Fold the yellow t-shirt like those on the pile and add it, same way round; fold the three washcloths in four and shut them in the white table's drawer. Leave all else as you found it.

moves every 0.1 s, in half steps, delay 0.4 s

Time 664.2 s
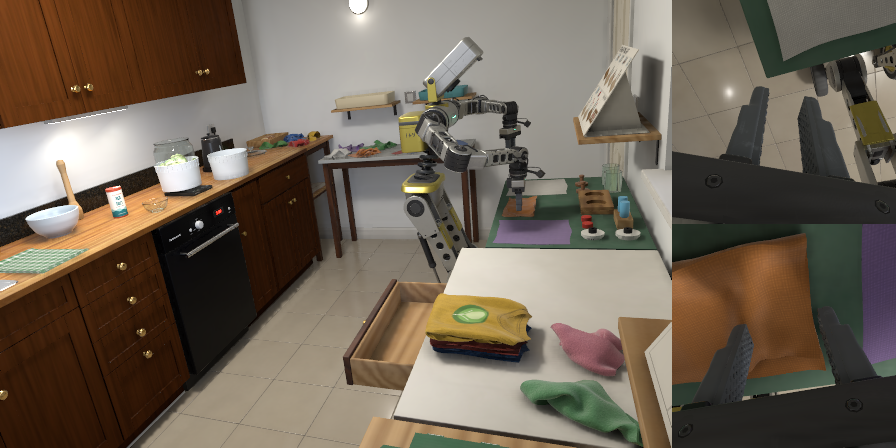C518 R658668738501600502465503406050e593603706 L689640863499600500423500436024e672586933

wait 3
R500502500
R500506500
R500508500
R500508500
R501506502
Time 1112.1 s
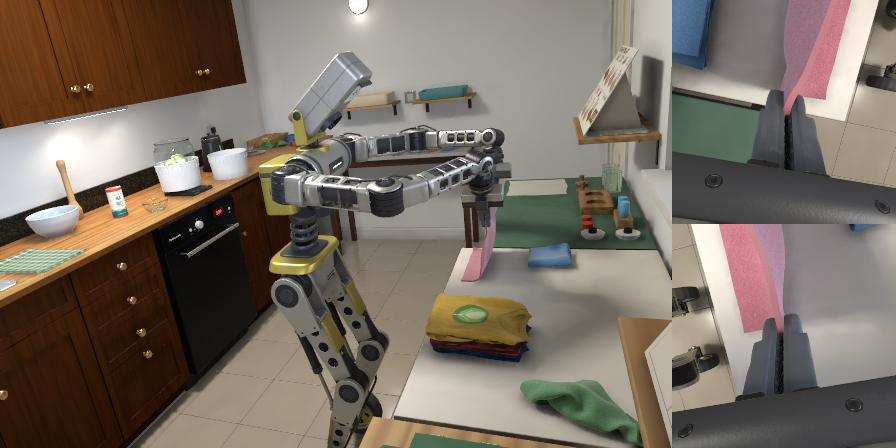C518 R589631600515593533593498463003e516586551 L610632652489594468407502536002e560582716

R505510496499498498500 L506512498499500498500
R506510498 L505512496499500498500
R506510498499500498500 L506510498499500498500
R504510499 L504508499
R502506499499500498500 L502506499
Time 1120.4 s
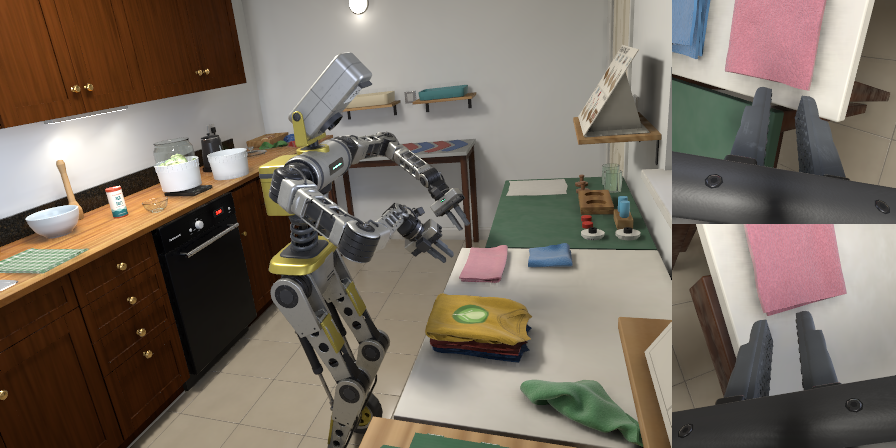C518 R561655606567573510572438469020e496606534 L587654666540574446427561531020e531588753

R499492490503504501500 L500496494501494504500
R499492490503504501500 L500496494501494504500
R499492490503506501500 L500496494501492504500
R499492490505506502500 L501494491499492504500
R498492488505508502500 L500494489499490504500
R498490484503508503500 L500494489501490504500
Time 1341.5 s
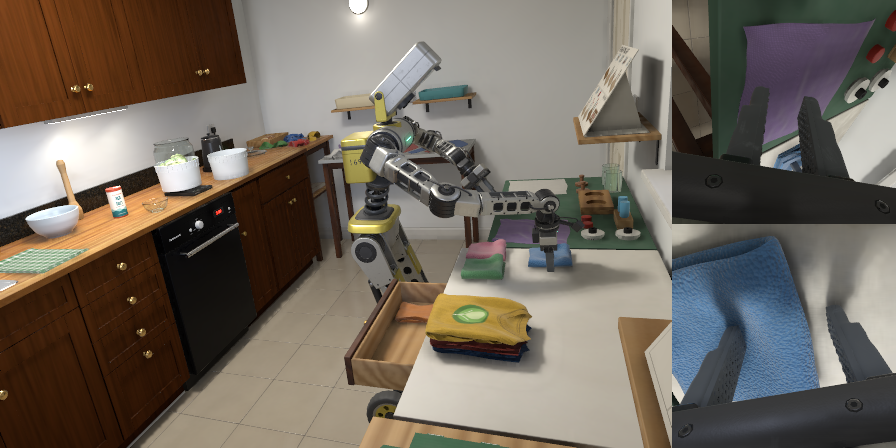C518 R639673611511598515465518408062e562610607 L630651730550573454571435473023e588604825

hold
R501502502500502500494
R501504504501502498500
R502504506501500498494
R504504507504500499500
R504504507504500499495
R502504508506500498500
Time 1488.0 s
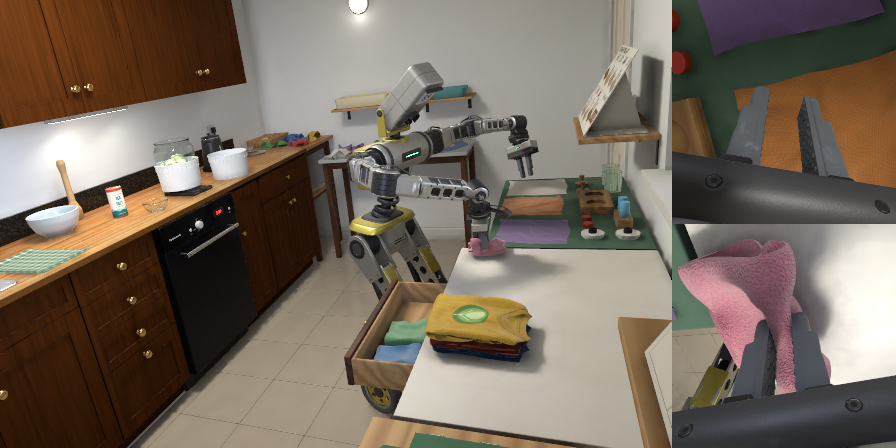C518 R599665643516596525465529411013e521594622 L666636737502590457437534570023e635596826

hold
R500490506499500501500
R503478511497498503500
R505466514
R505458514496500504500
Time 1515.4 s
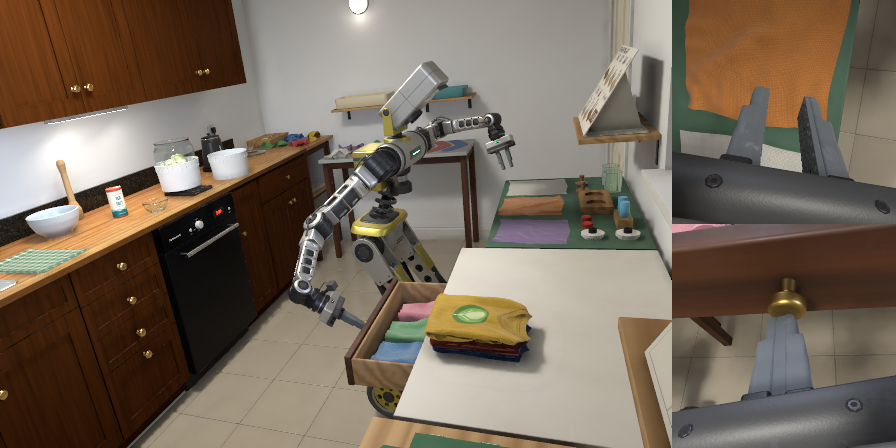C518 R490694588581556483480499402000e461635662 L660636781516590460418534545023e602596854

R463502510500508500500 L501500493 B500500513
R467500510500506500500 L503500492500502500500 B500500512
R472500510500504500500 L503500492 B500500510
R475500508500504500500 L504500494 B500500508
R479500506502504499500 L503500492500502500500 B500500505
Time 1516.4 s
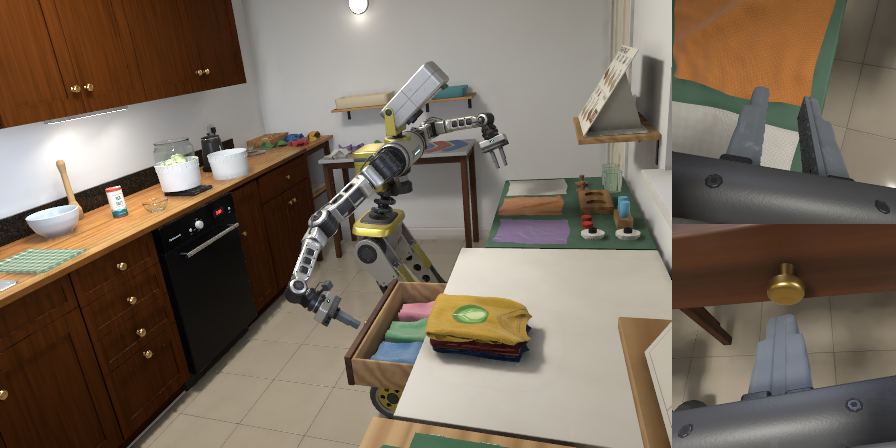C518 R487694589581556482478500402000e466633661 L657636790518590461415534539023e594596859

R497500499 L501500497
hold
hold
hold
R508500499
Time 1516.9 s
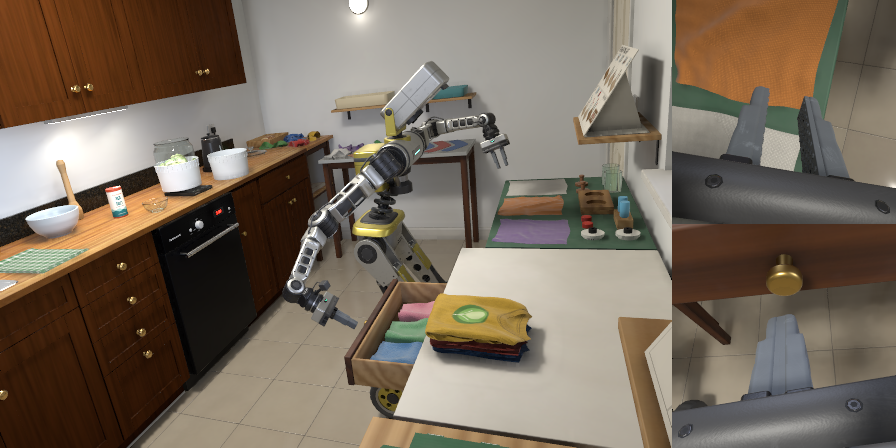C518 R485694590581556481477500403000e466633661 L658636789518590461415534541023e595596858

R516502496
R518502495
R516500496
R515500494
R513500495
R513500495
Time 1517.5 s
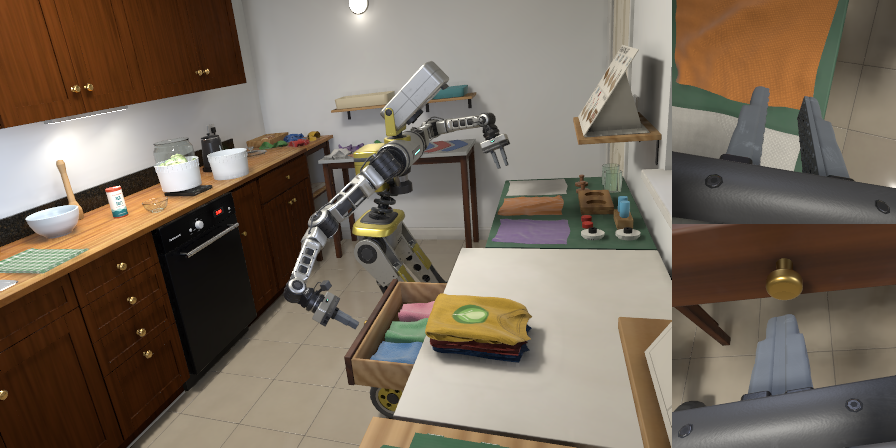C518 R486694589581556481477500403000e466634661 L658636789518590461415534540023e595596858

R513500495
R515500494
R519500493
R522500491
R526500490
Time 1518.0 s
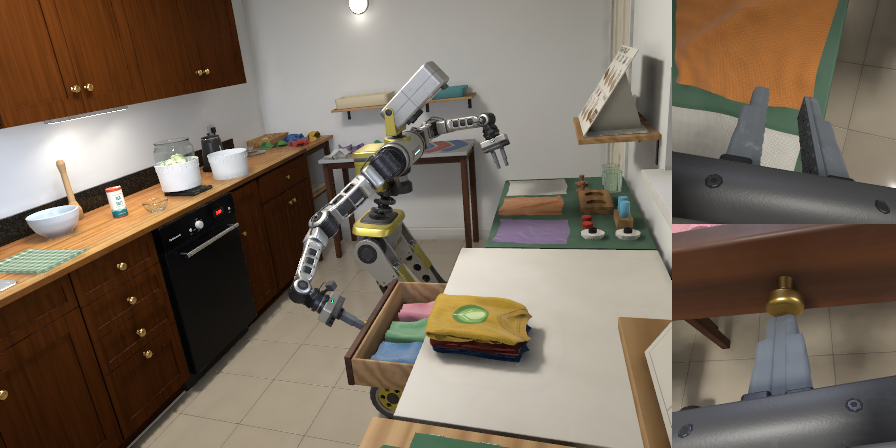C518 R490695588581556481477500403000e466634661 L658636789518590461415534540023e595596858

R528500489
R532500488
R534500487
R534500487
R532500488
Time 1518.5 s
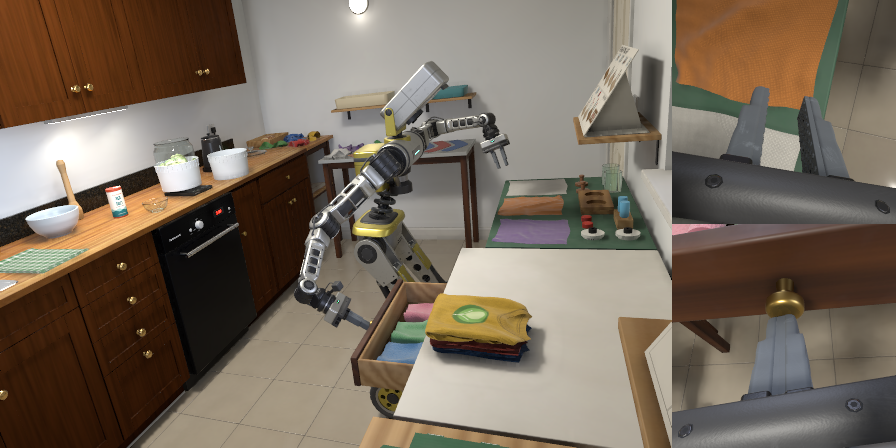C518 R495695586581556481477500403000e467635661 L658636789518590461415534540023e595596858

R532500488
R532500488e505498490
R532500488
R530500489
R532500488
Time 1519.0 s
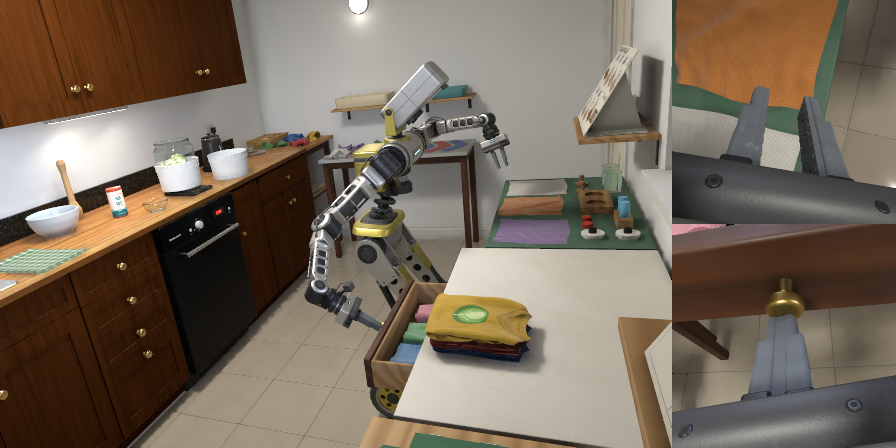C518 R504695583581556481477500403000e468636660 L658636789518590461415534540023e595596858

R532500488
R534500487
R532500488
R532500488
R532500488
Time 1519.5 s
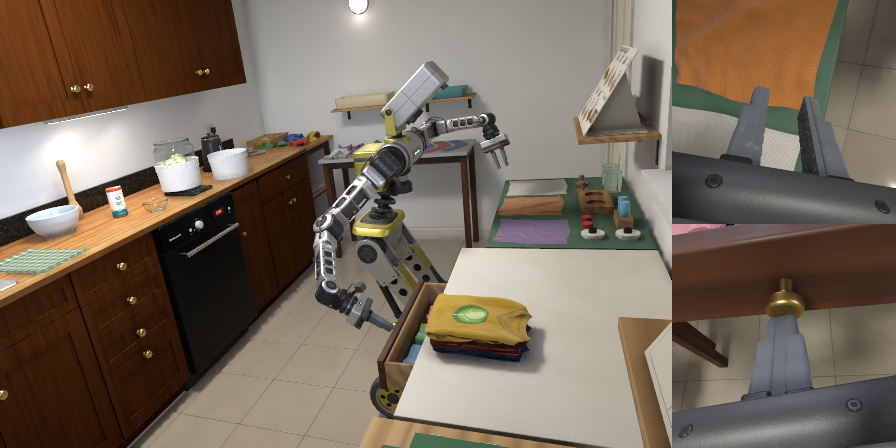C518 R512695580581556481477500403000e470637657 L658636789518590461415534540023e595596858

R532500488
R532500488
R532500488
R532500488
R532500488
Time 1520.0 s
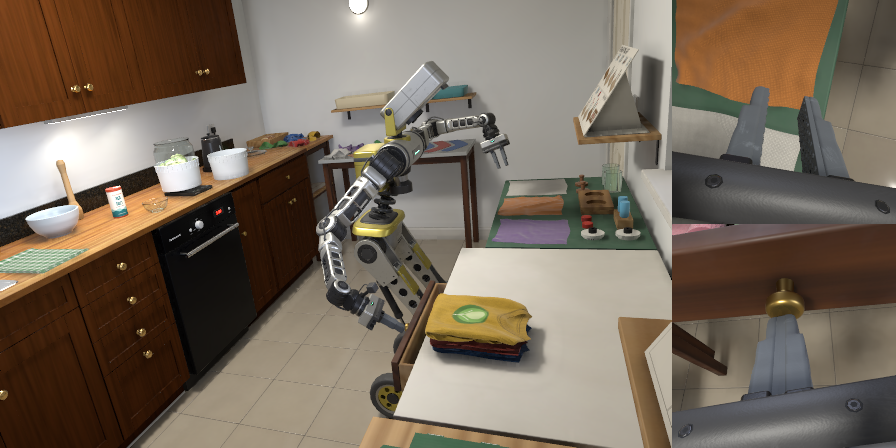C518 R521695576581556481477500403000e473638654 L658636789518590461415534540023e595596858

R530500489
R528500489
R524500491
R521500492
R517500494
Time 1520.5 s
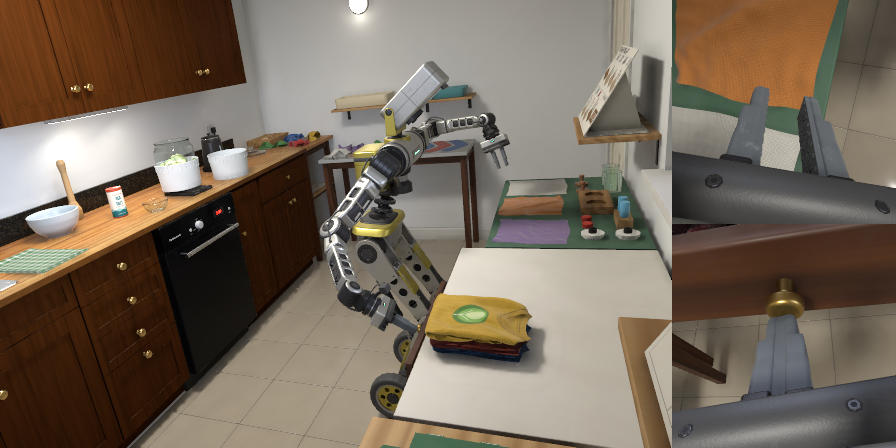C518 R529695573581556481477500403000e476639651 L658636789518590461415534540023e595596858

R513500495e503496490
R507500497
hold
hold
hold
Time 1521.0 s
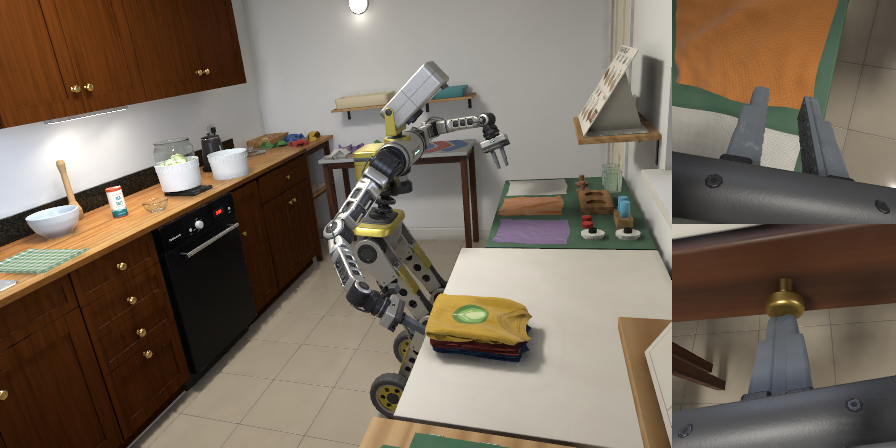C518 R535695570581556481477500403000e479640648 L658636789518590461415534540023e595596858

R504500499
R509500496
R511500496502500499500
R509500496
R509502496499500498500
R509502496
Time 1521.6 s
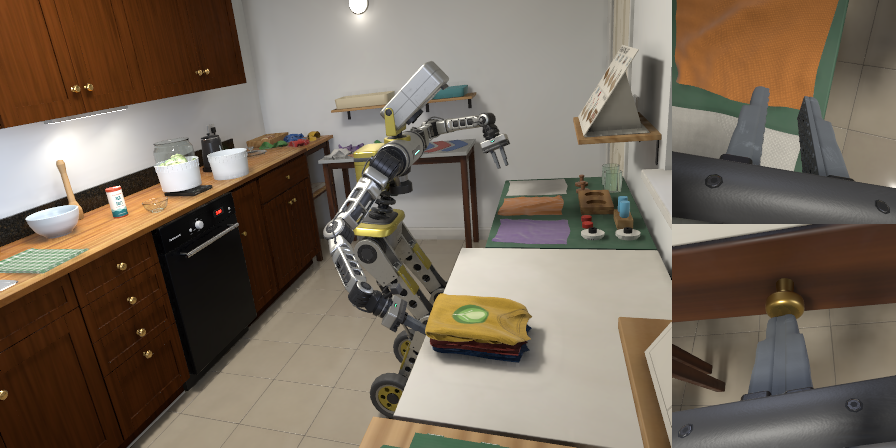C518 R536695570581556481477500403000e479639647 L658636789518590461415534540023e595596858

R509502496499500498500
R509500496
R509500496499500498500
R509500496
R509500496499500498500
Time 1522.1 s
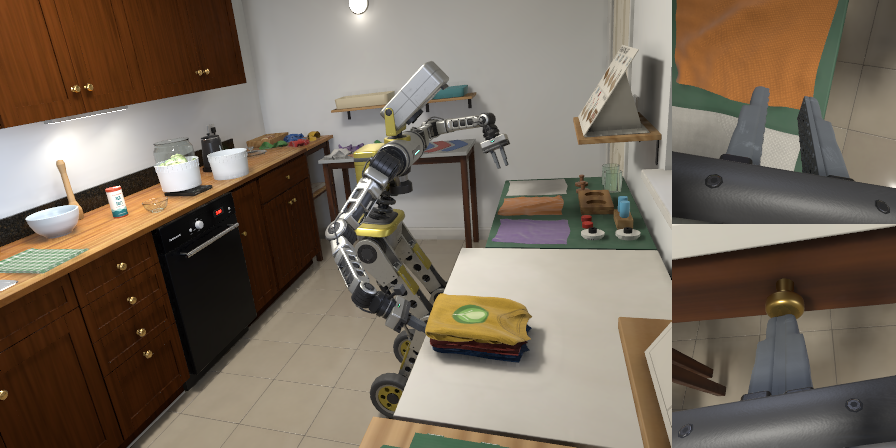C518 R539695569581555481477500403000e480640646 L658636789518590461415534540023e595596858

R509500496
R511500496501500497500
R511500496
R509500496499500498500
R509500496
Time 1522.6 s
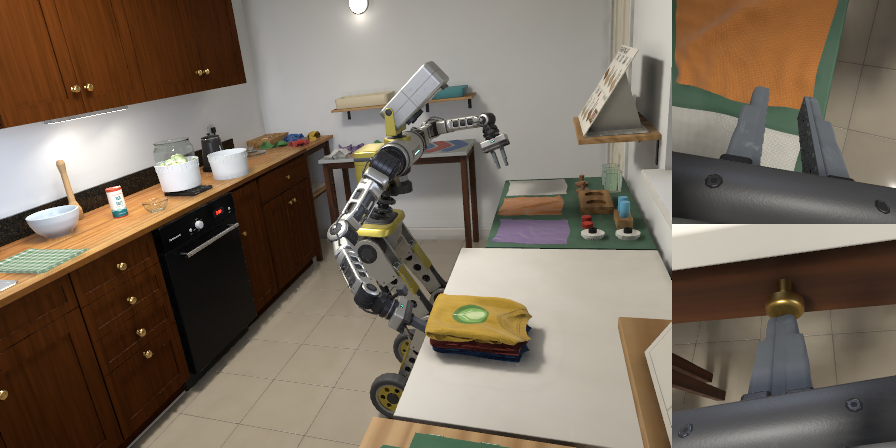C518 R541695568582554481477500403000e482641645 L658636789518590461415534540023e595596858

R509500496499500498500
R509500496499500498500
R509500496499500498500
R509500496
R509500496
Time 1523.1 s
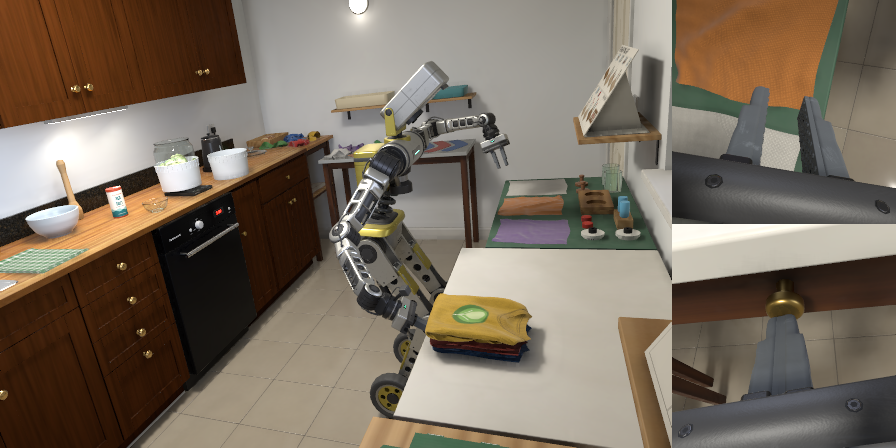C518 R544695567583553481477500403000e483641644 L658636789518590461415534540023e595596858

R509500496
R509500496
R509500496
R509500496
R511500496
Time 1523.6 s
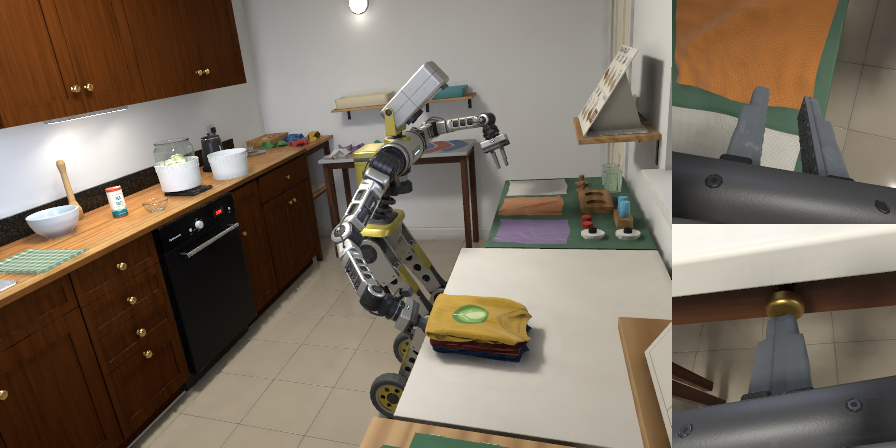C518 R546695566583552480477500403000e485642644 L658636789518590461415534540023e595596858

R511500496
R500500500
hold
hold
hold
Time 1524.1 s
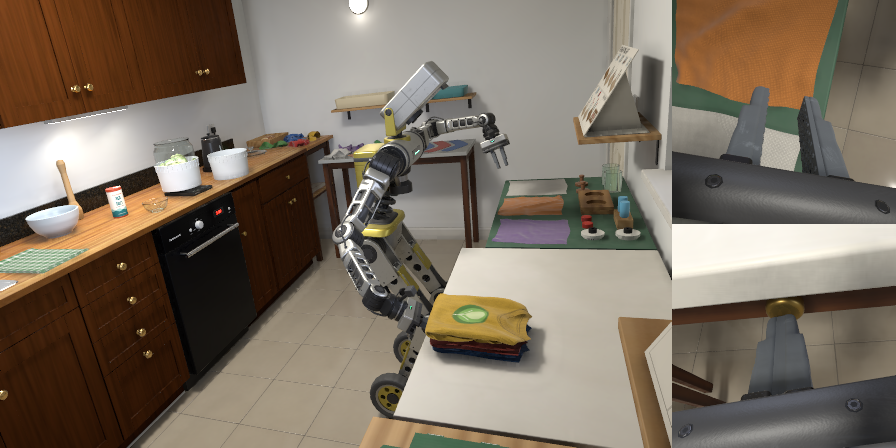C518 R547695566583552480477500403000e486642643 L658636789518590461415534541023e595596858

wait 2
R491502504
R478502509
R465500514
R459500516500500500514
R451500519
R444498521500500500535
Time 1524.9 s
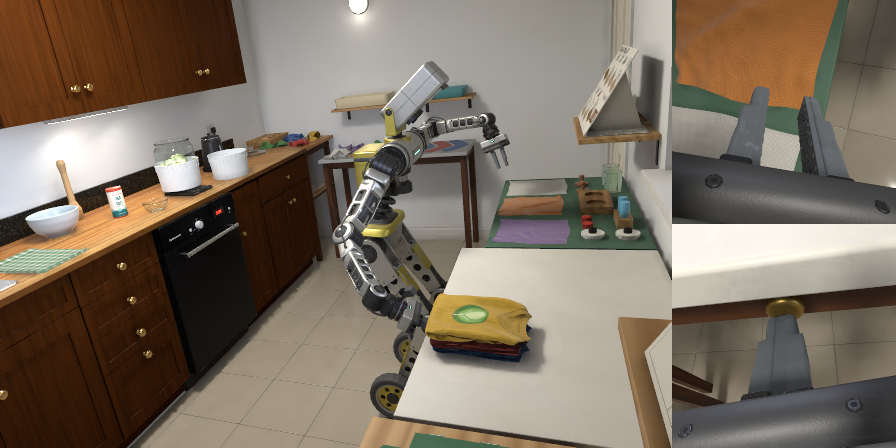C518 R547695566583552480477500403000e486642643 L658636789518590461415534540023e595596858

R437498524
R431496527500500500524
R429494527
R429492527499500498510
R435492525e476486520
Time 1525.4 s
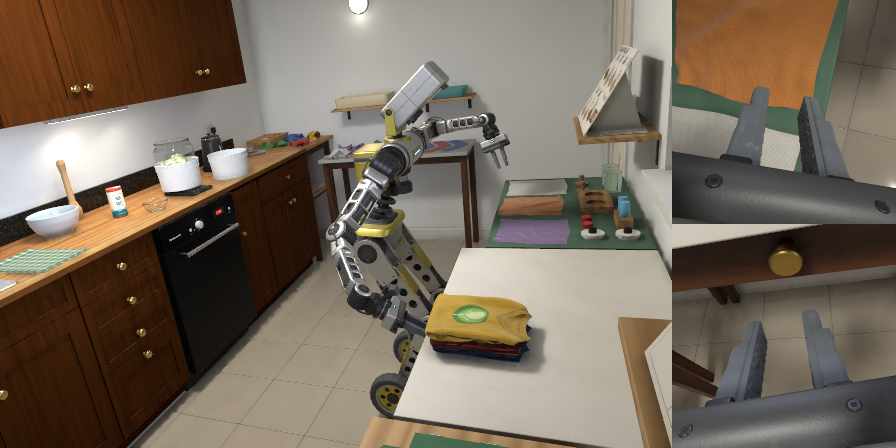C518 R535694571583552480477500403044e480641649 L658636789518590461415534540023e595596858

R442492522e479486517
R450492519499500498500e483490513
R457494516499500498512
R466494513
R474494510
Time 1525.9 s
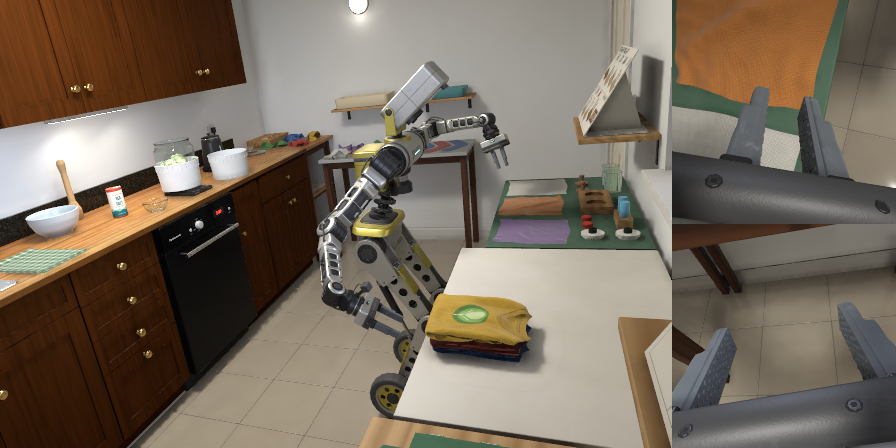C518 R516693578584551480477500403078e472639657 L658636789518590461415534540023e595596858

R485496506
R494500502
hold
hold
hold
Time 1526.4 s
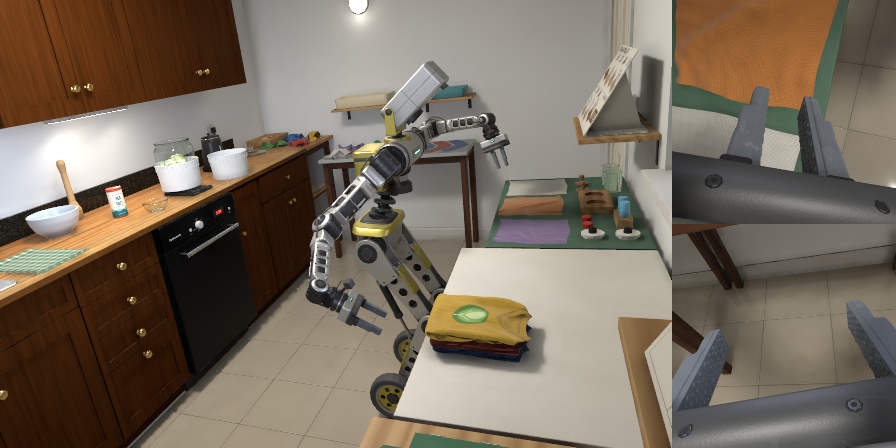C518 R506691582584550480477500403090e469637660 L658636789518590461415534540023e595595858

hold
hold
hold
hold
hold
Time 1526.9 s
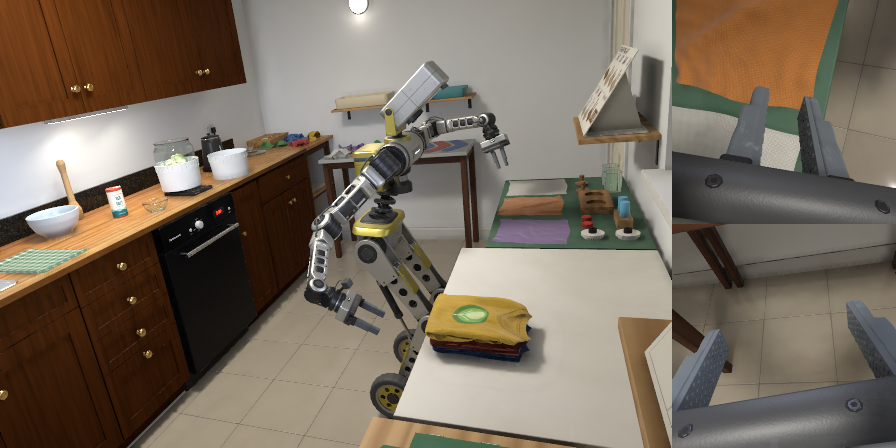C518 R504691583584550480477500403090e468636660 L658636789518590461415534540023e595595858

hold
hold
hold
hold
hold
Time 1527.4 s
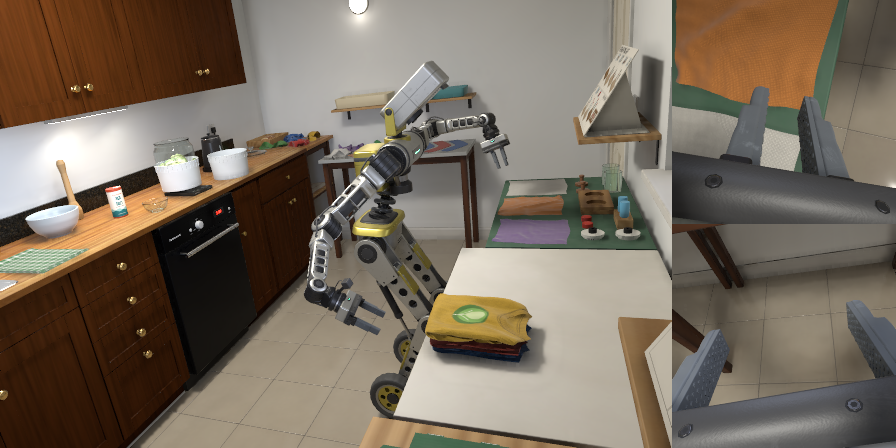C518 R504691583584550480477500403090e468636660 L658636789518590461415534540023e595595858

done
